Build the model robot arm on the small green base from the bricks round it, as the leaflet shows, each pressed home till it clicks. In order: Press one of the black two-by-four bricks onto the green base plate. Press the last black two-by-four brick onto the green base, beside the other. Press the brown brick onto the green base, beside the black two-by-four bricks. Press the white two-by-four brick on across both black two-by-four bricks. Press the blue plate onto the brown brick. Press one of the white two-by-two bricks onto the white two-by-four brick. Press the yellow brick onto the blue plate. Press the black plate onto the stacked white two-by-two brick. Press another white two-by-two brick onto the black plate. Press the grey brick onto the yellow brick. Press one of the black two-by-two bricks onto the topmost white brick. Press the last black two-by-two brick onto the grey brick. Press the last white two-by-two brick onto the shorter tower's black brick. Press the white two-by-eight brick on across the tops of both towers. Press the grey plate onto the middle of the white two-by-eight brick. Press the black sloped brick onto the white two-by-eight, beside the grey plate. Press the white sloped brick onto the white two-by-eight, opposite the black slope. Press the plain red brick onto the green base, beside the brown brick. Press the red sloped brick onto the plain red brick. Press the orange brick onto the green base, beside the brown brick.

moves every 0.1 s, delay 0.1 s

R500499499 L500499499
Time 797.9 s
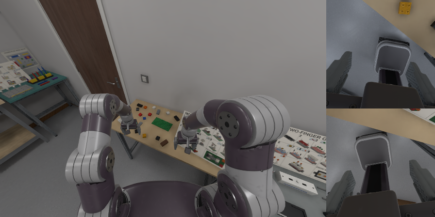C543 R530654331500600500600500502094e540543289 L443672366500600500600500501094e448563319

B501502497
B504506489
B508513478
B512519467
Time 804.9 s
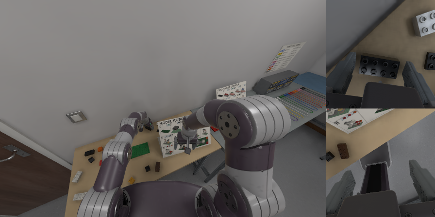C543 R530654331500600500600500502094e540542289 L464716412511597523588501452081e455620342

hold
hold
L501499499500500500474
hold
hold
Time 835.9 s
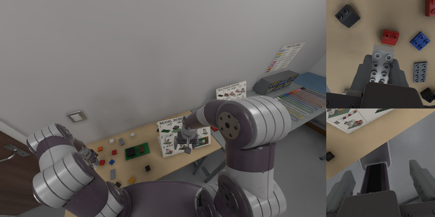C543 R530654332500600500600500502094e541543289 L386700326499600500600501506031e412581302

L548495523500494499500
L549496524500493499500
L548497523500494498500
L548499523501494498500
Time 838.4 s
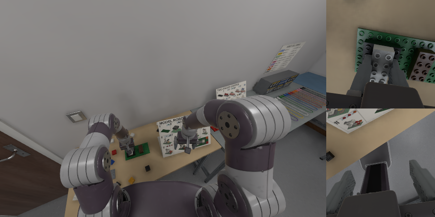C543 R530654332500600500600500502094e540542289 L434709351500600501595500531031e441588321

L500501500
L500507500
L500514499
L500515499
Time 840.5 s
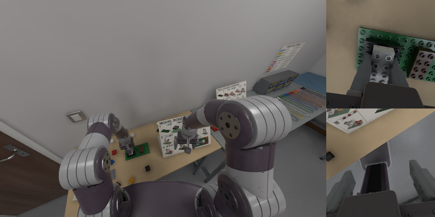C543 R530654331500600500600500502094e541542289 L434708351500600502595500531031e441587320

hold
hold
L500500499
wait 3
L501502499
L501504499
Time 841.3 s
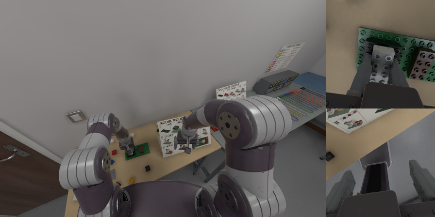C543 R530654332500600500600500502094e541542289 L434708351500600502595500531031e441588320

L500505498
L499504498
L501502499
L502501500
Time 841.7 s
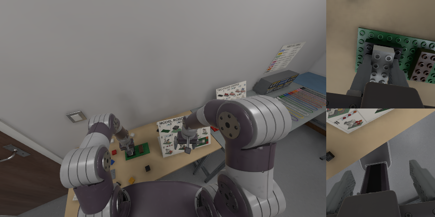C543 R530654332500600500600500502094e540542289 L434710351500600502595500531031e441589321

L501501501
L500501501
L499500500
L499501498
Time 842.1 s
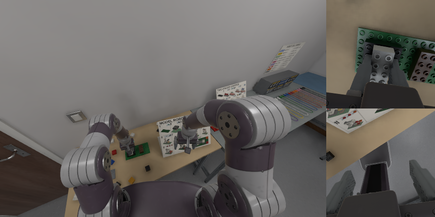C543 R530654332500600500600500502094e540542289 L434710351499600502595500531031e441589321

L500507498
L500514498
L500515498
hold
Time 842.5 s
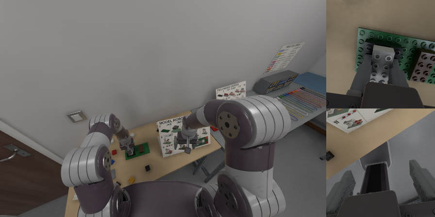C543 R529654332499600501600501502094e540543291 L434710353499600502595500531031e440590323

L500510498
L500505498
hold
L500504498
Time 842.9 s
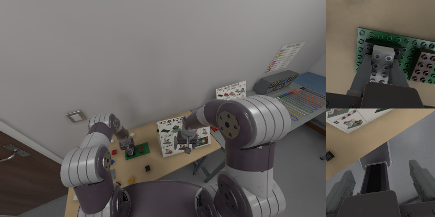C543 R530654332500600500600500502094e540542289 L434710351499600502595500531031e441589321

hold
hold
L500500498
L501496498
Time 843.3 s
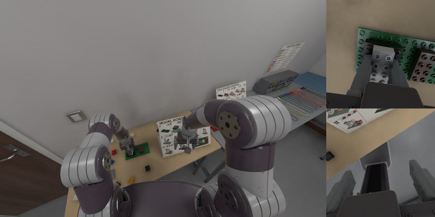C543 R530654332500600500600500502094e540542289 L434710351499600502595500531031e441589321

L501493499
L500493499
hold
L500498499
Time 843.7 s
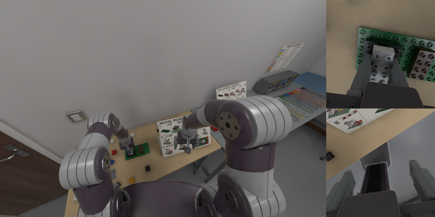C543 R530654332500600500600500502094e541542289 L434708351500600502595500531031e441587320

hold
hold
L501503500500500501500
L501505500
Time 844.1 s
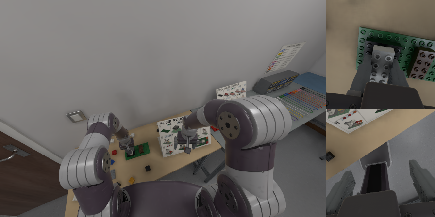C543 R530654332500600500600500502094e541542289 L434708351499600502595500531031e441587320

L501506499
L501504499
L500502500
L499501500
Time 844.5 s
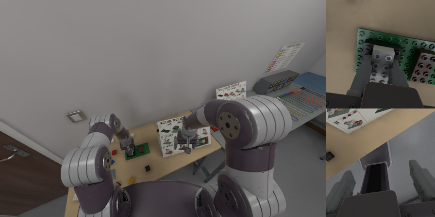C543 R530654332500600500600500502094e541542289 L435710351499600501595501531031e441589321

L498501500
L498500499
L500500498
L502500499
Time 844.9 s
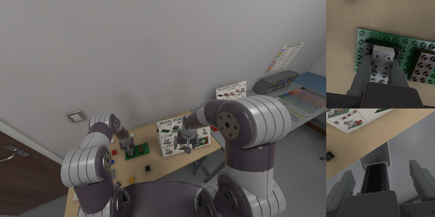C543 R530654332500600500600500502094e540542289 L434710351499600501595501531031e441589321

L502507499
L501513499
L500514499
L500511499
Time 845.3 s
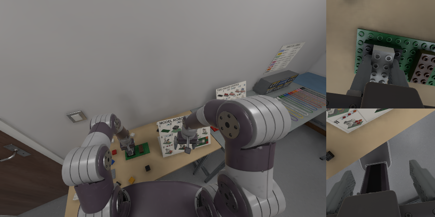C543 R530654332500600501600500502094e540543290 L434711353499600502595501531031e440590323

L500506499
L500502499
L500501499
hold
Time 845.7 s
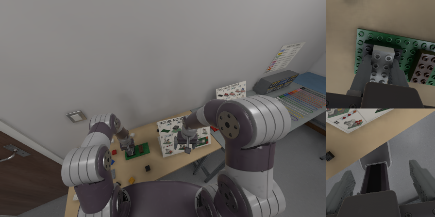C543 R530654332500600500600500502094e541542289 L434711351499600502595500531031e441589321

hold
L501501499500500501519
hold
hold
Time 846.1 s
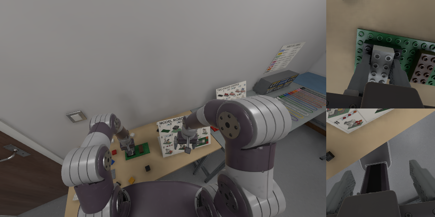C543 R530654332500600500600500502094e541542289 L435711351498600502595501531050e441590322

L500500499
L500498499
L500490499
L499482498500498500500
L493480495500492500500
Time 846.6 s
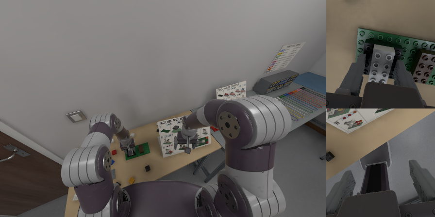C543 R530654331500600500600500502094e541542289 L434708351498600502595501531050e441586320

L486483491500485499500
L476489486500481499500
L468494482500481500500
L464499480499481500500
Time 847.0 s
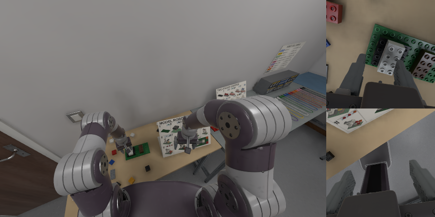C543 R530654332500600500600500502094e540542289 L427702347499600502586500551050e435582316

L463503479499480500500
L464507479500480500500
L465510479500481500500
L468515481500481500500
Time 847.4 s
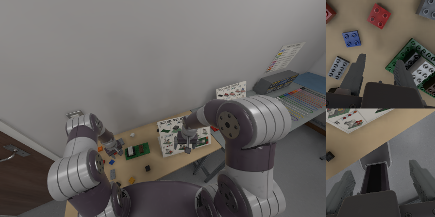C543 R530654332500600500600500502094e541542289 L412704339500600501568499573050e425584312

L473519484499481500500
L482519489500484501500
L491516494500489501500
L497510497500494501500
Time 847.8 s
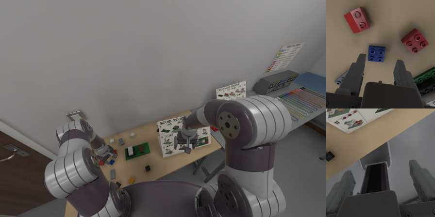C543 R530654332500600500600500502094e541542289 L402712333500600501548499588050e418590311

hold
hold
hold
hold
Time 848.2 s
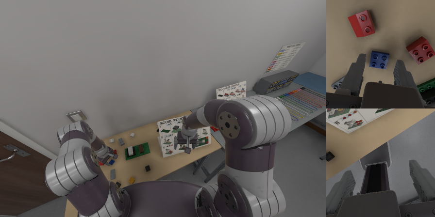C543 R530654332500600500600500502094e541542289 L401714333499600501545500589050e417591311

L500503498
L500507497500501500500
L500509498
L501508499
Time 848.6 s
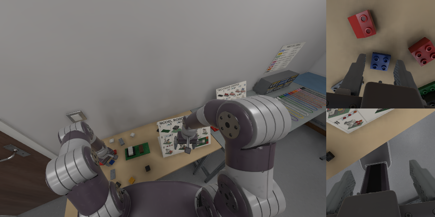C543 R530654332500600500600500502094e541542289 L401717332500600500546500589050e417593312

L501505499
L501502499
hold
hold
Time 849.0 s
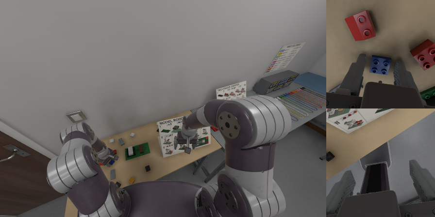C543 R530654332500600500600500502094e541542289 L401718332500600501546500589050e416595312

L500499499500500500473
hold
hold
L501499499
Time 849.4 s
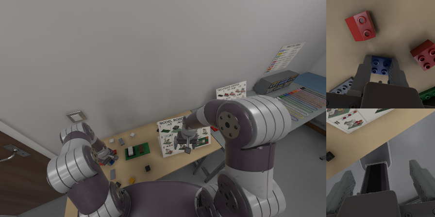C543 R530654332500600500600500502094e541542289 L401718332500600500546500589031e416595312

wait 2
L502490500
L505480501
L515473506500503500500
L527473511500508500500
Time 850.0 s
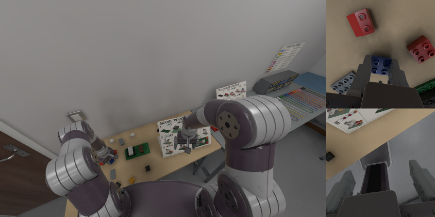C543 R530654332500600500600500502094e541542289 L404712334499600501547500588031e420589312

L538477516500512500500e529483503
Re500499502 L545483519500516499500
L547488521500518499500
L548492521500518499500
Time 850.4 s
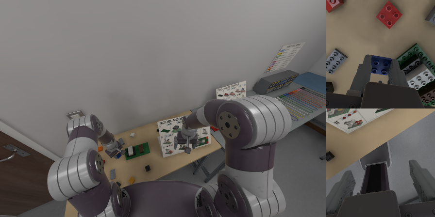C543 R530654332500600500600500502094e540543289 L421704342499600501565500576031e432583315

L548495521500518499500
L548497521500518499500
L548500521500518499500
L546502521501518499500
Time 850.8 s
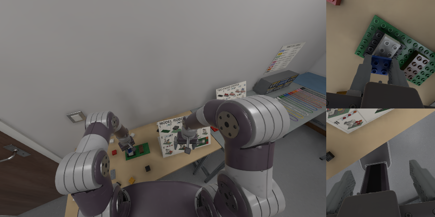C543 R530654332500600500600500502094e540543289 L440703351499600500582501557031e445584319

L539504518501518499500
L531508513500517499500
L519510508500514499500
L508511503500511500500
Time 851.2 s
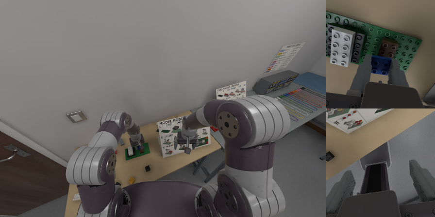C543 R530654331500600500600500502094e540543289 L453706357499600500593501536031e453588323

L502509500501506500500
L500505499
L500502499
hold
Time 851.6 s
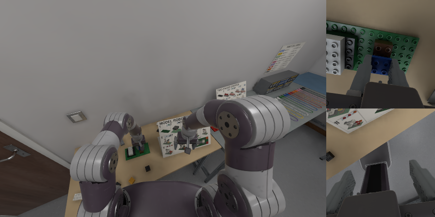C543 R530654331500600500600500502094e540543289 L454709358499600501595500531031e454590324

hold
hold
L500503499
L500505500499500500500
L501505500
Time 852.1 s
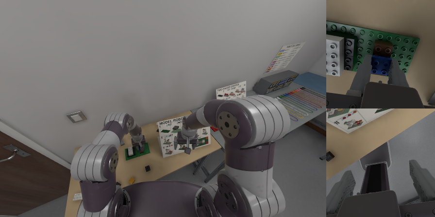C543 R530654331500600500600500502094e540543289 L454711358499600500595501531031e454591325

L501504501
L500502499
L498501499
L498500498
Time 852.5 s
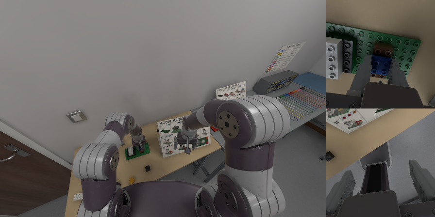C543 R530654332500600500600500502094e540543289 L453712358499600500595501531031e453592325

L499500497
L501499498
L502500500
L501505500
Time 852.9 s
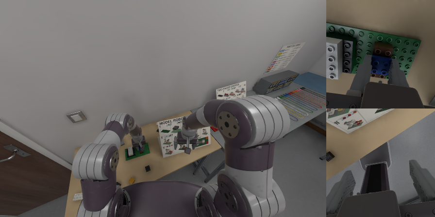C543 R530654331500600500600500502094e540543289 L454712358499600500595501531031e454592325

L500510499
L499509499
hold
L499504499
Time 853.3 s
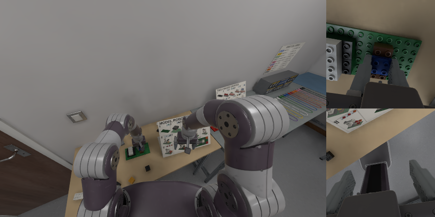C543 R530655332500600500600500502094e540543290 L453713359499600500595501531031e453593326

L499501499
hold
hold
L500500499
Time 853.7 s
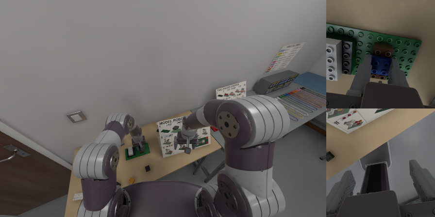C543 R530654332500600500600500502094e540543289 L453712358499600500595501531031e453593325

hold
L500500499500500499519
hold
hold
hold
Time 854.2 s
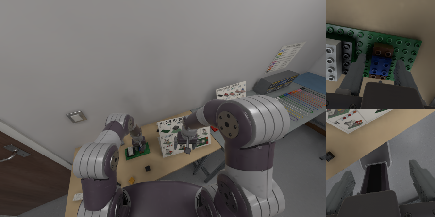C543 R530654331500600500600500502094e540543289 L454713358500600500595500531050e453593325

L500498499
L500490499
L499481499
L493477501
L484479503
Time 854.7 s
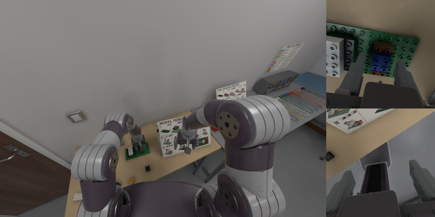C543 R530654331500600500600500502094e540543289 L453708358500600500595500531050e452588323

L471484507
L460490511
L453495513
L450499514
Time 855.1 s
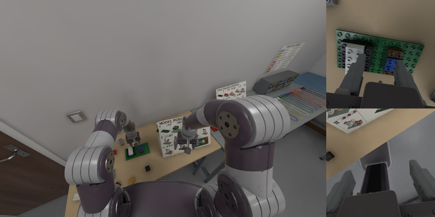C543 R530654332500600500600500502094e540543289 L440702362501600500595499532050e443586323

L450501513
L450503513
L450505514
L450506514501500501500
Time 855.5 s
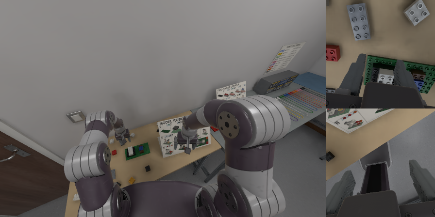C543 R530654331500600500600500502094e541543289 L419703367501600500595499532050e431592325

L450508514
L451509513
L456510512
L462511510
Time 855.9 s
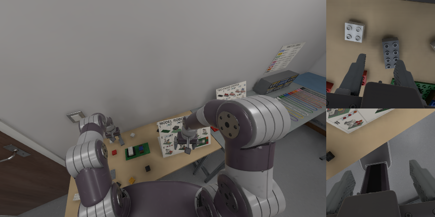C543 R530654331500600500600500502094e541543289 L398706372501600500595499532050e420602327

L473511507
L483509504
L493505502
hold
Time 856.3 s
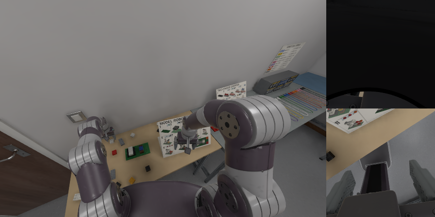C543 R530654331500600500600500502094e541543289 L388711375501600500595499532050e415610328

hold
hold
hold
L500504498
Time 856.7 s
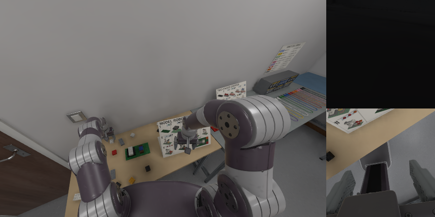C543 R530654331500600500600500502094e541543289 L388711375500600500595500532050e415610328

L499509497
L500512498500500501500
L501511499
L501508499
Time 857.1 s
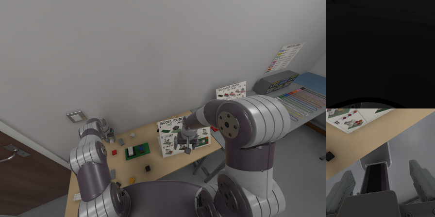C543 R530654331500600500600500502094e541543289 L387715375500600500595500531050e415614328

hold
L501500499
L501499499500500500473
hold
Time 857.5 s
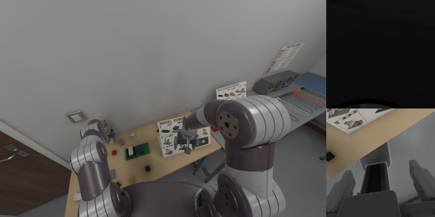C543 R530654331500600500600500502094e541543289 L387717375499600500595501532050e415615328

hold
hold
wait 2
L501499499501500500490
L501497499
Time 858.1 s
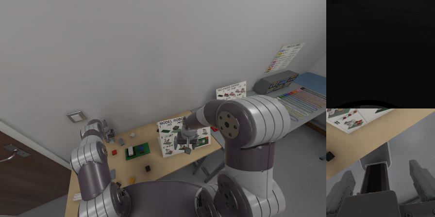C543 R530654331500600500600500502094e541543289 L387717375499600500595501532031e415615328

L503488498500500500500
L507479496
L519472490
L532471482e518462489
